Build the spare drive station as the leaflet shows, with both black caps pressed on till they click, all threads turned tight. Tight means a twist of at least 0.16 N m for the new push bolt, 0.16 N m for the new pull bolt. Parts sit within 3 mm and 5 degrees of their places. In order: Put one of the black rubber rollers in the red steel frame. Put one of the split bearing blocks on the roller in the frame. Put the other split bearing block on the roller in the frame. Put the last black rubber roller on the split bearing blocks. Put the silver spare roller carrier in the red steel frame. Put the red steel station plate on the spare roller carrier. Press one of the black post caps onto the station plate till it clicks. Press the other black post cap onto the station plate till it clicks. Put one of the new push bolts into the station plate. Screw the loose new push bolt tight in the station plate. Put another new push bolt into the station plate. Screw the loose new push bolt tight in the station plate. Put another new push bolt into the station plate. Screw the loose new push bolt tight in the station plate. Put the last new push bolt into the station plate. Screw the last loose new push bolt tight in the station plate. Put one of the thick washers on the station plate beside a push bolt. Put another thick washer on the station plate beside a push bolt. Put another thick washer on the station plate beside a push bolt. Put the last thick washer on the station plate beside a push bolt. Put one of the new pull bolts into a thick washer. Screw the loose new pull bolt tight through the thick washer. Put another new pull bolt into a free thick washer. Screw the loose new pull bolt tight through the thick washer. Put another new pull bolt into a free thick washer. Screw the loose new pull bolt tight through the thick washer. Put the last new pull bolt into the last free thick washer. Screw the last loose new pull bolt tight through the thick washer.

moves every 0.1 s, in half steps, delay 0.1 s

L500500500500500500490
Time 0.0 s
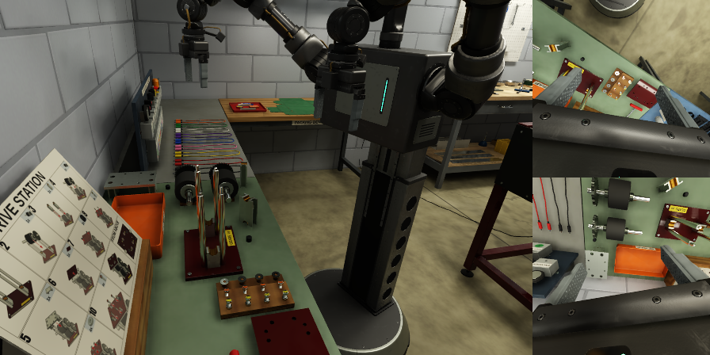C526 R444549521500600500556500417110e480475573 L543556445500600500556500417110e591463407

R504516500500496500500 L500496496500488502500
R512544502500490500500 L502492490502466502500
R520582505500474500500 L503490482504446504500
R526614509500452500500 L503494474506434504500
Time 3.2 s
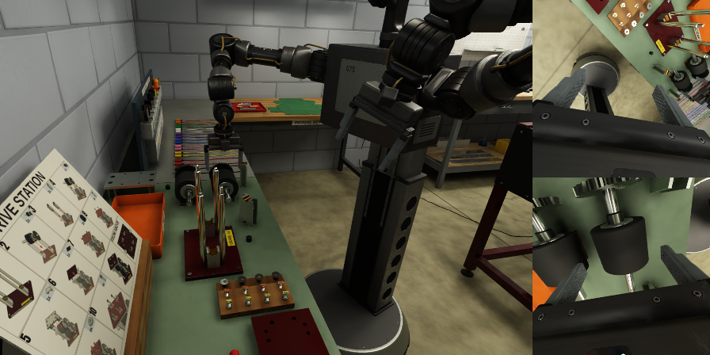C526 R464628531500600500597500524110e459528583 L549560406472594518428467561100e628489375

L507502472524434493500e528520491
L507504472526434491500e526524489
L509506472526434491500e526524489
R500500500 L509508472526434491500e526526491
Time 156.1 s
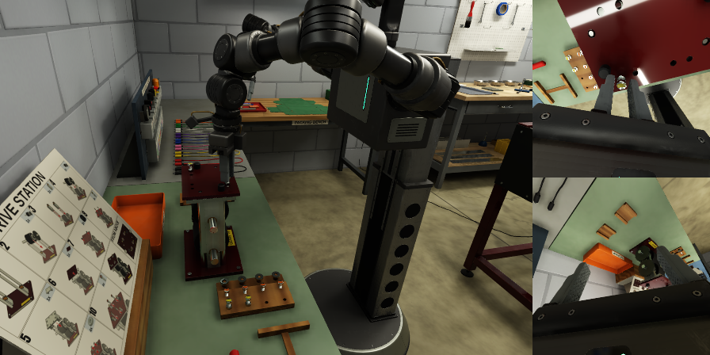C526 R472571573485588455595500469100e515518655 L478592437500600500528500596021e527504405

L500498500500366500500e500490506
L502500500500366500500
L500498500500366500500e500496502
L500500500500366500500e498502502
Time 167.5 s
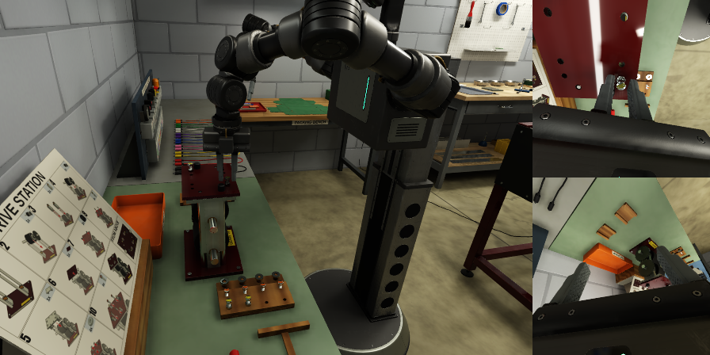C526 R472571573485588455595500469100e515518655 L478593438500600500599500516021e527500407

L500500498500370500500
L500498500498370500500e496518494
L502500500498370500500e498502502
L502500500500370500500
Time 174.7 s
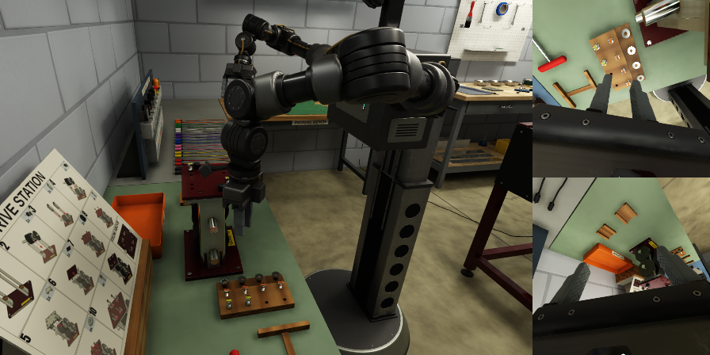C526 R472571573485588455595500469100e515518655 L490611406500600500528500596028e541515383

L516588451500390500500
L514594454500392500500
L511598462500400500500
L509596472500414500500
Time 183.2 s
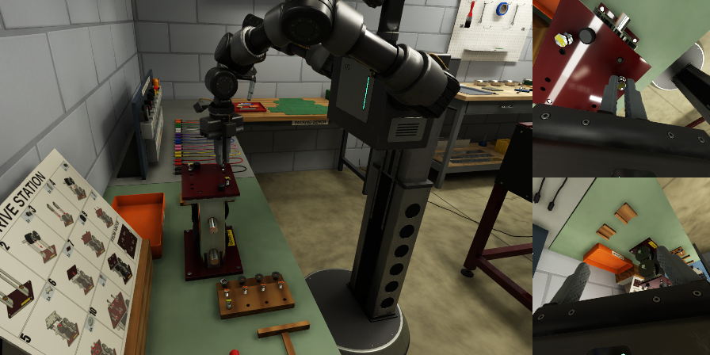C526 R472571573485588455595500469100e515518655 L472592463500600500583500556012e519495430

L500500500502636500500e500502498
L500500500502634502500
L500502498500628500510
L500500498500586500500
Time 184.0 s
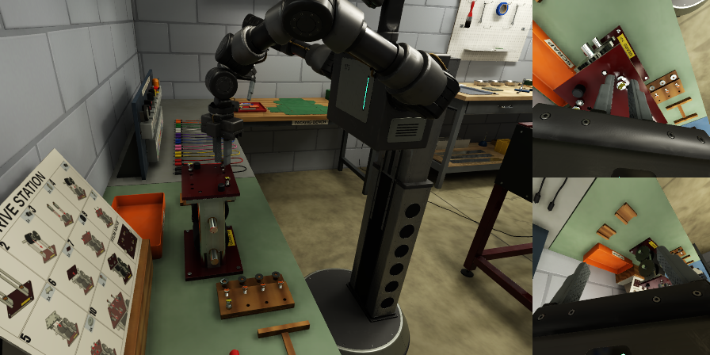C526 R472571573485588455595500469100e515518655 L472592463500600500584500446022e520493431

L500498500500404500500
L500498500500374500500
L500500500500368500500
L500500500500366500500
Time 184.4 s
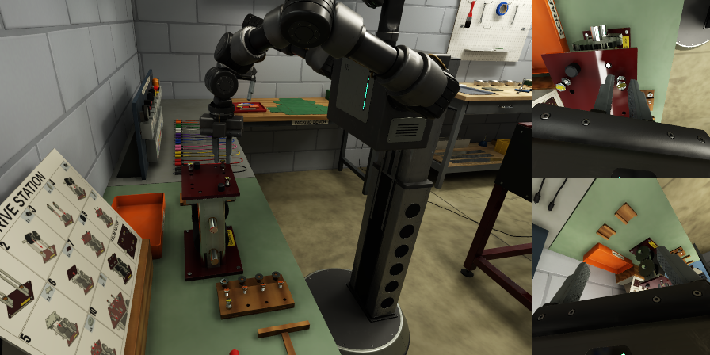C526 R472571573485588455595500469100e515518655 L472592463500600500600500504022e519496429

L500500500500364500500
L500498500500364498500
L500500498500366498500
L500500498500364498500e494518494
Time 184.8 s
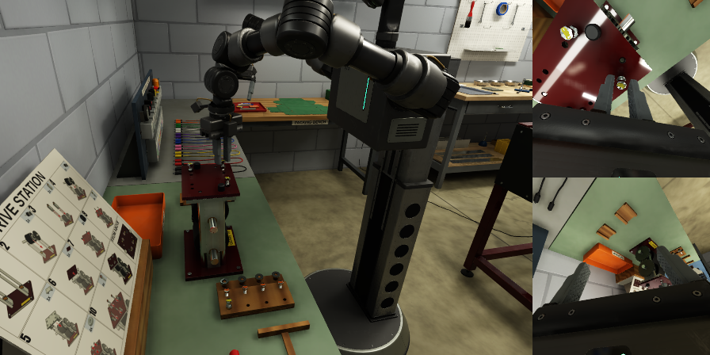C526 R472571573485588455595500469100e515518655 L472592463500600501560499580022e518502425

L500500498498366500500e498506498
L500500500498366500500e500496504
L502500500498366500500e500500500
L502500500500366500500e502496500
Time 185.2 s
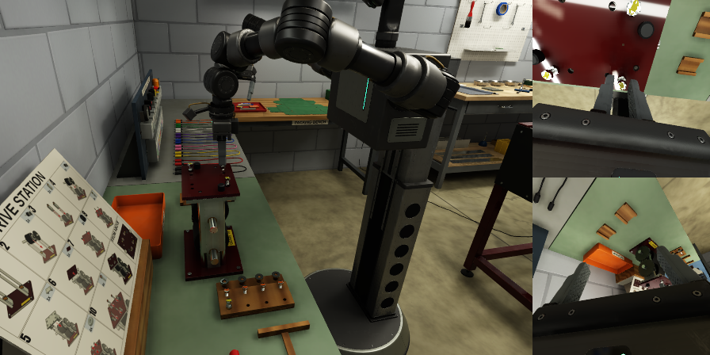C526 R472571573485588455595500469100e515518655 L472592462500600500475500597022e517504424

L500500500500366500500
L500500498500366500500e500498500
L500500498500366500500e500498500
L502498498500366500500e502492502
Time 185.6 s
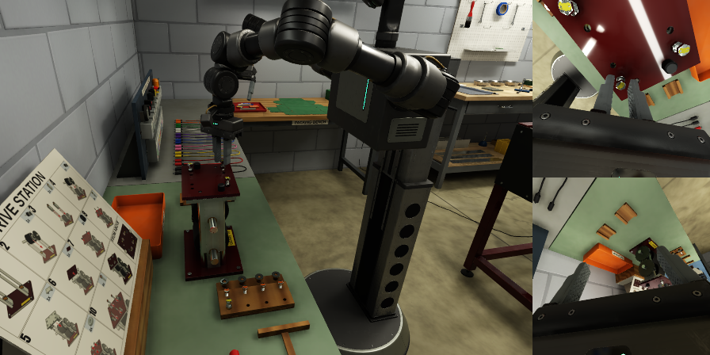C526 R472571573485588455595500469100e515518655 L472592462500600500410500543022e517505424

L502500502500366500500e500502500
L502500500500364498500e500500500
L502500500500366498500e500498502
L500500500500366500500e500500500
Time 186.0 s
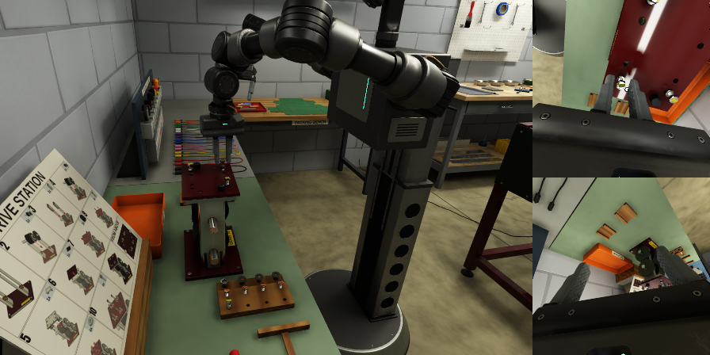C526 R472571573485588455595500469100e515518655 L472592462500600500406500467022e517504424

L500500502500364500500e500500500
L502500502500366500500e500502498
L502500500500374500500
L500500500500414500500
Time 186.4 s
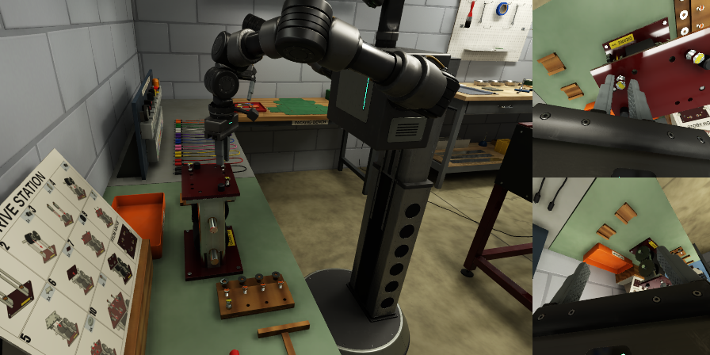C526 R472571573485588455595500469100e515518655 L472592463500600500476500403022e517504424

L500500498500462500486
L500498498500492500500
hold
hold
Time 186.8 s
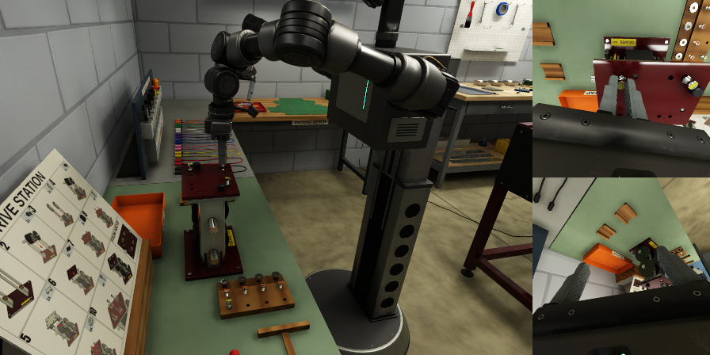C526 R472571573485588455595500469100e515518655 L472592463500600500503500400013e517506424

hold
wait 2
L500500498500550500500
L500500498500598500500e506478508
L500500498500632500500
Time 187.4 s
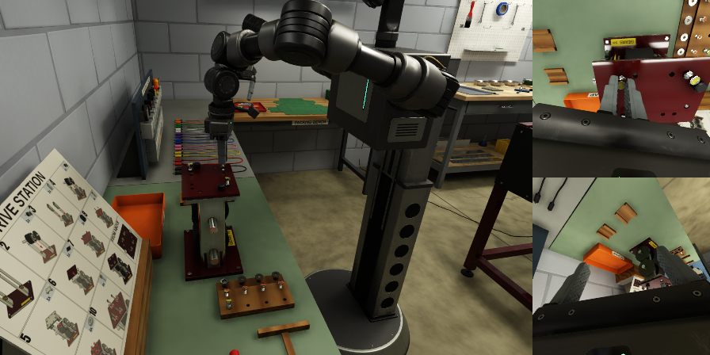C526 R472571573485588455595500469100e515518655 L472592463500600500495500400012e517505424

L500500498500636500500
L500500498500636500500e507468518
L500500498500636502500
L500500498500634502500
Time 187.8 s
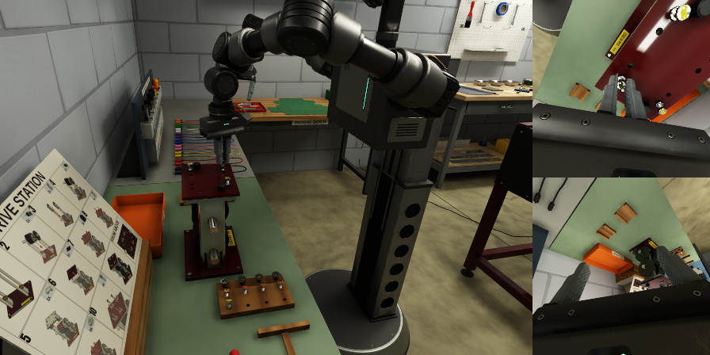C526 R472571573485588455595500469100e515518655 L472592463501600501420501439012e518500426

L500500498500634502500
L500500498498634500500
L498500498500634502500e502492508
L498500498500634502500e500498504
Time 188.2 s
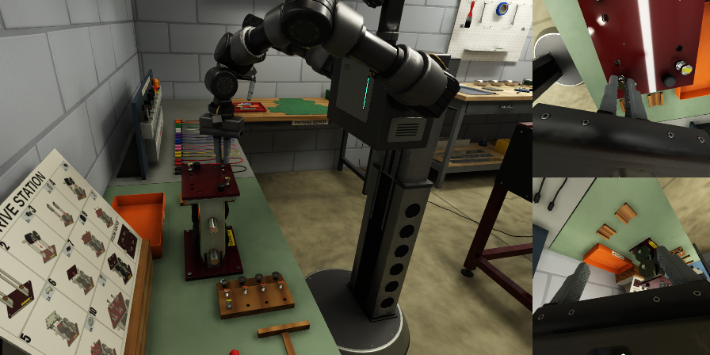C526 R472571573485588455595500469100e515518655 L472592463501600500406500534012e519495429

L498500498500634502500e498504498
L498500500500636502500e498502500
L498500500500634502500e500500500
L498500500500636502500e500500500
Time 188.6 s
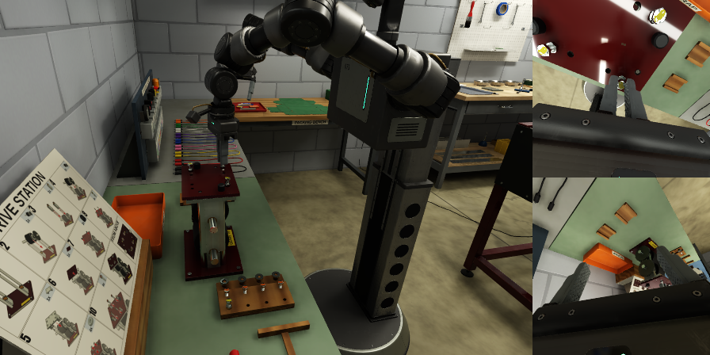C526 R472571573485588455595500469100e515518655 L472592463501600500466500594012e519496429

L500500500500636500500e500500500
L500500500500634500500e500502498
L500500500500634500500e500502498
L500500500502634500500
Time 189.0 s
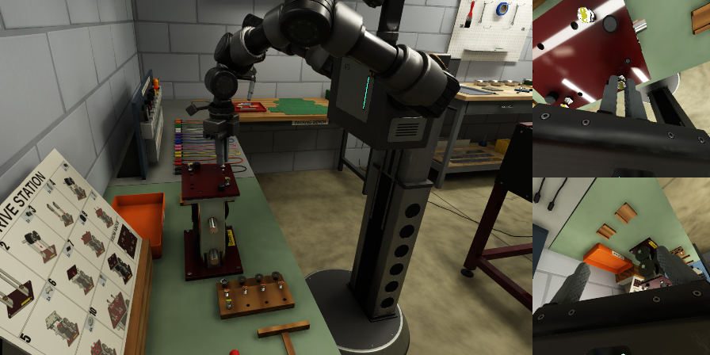C526 R472571573485588455595500469100e515518655 L472592463501600500542500591012e519496430

L500500500502634500500e502498500
L500500500502634500500e500500498
L500500500500634500500e500502498
L500500500500636502500e500500498
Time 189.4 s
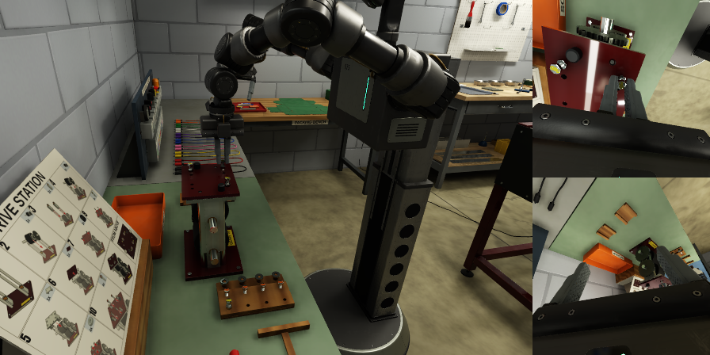C526 R472571573485588455595500469100e515518655 L472592463501600500597499525012e519495430

L500500500500628502510
L500500500502584500509
L500500500500538500500
L500500500500508500500
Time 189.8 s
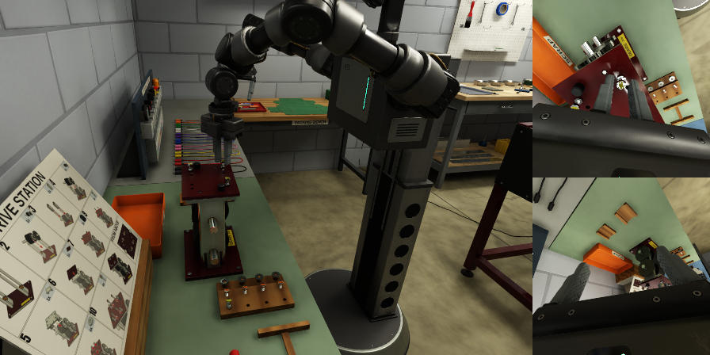C526 R472571573485588455595500469100e515518655 L472592463500600500585500447022e519494430

L502500500500492500500
L500498500500450500500
L500498500500404500500
L498500500500374500500
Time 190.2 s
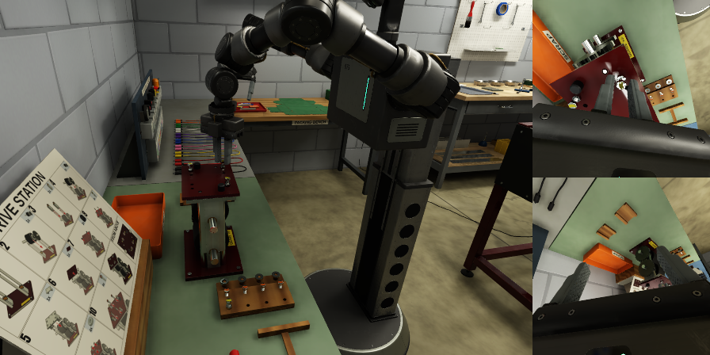C526 R472571573485588455595500469100e515518655 L472592463500600500593500463021e519495430

L500500498500368500500
L500500498500366500500
L500500500500364500500
L500500500500366498500
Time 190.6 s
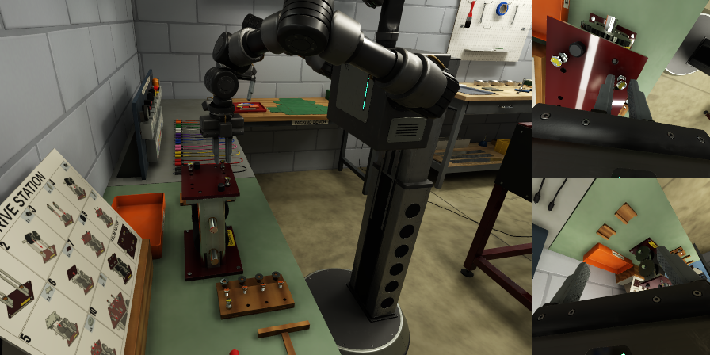C526 R472571573485588455595500469100e515518655 L472592463500600500593500537021e518500426

L500500500500366498500e496518492
L500500498500366500500e498508496
L500500498498366500500e500498502
L502500500500366500500e500500498
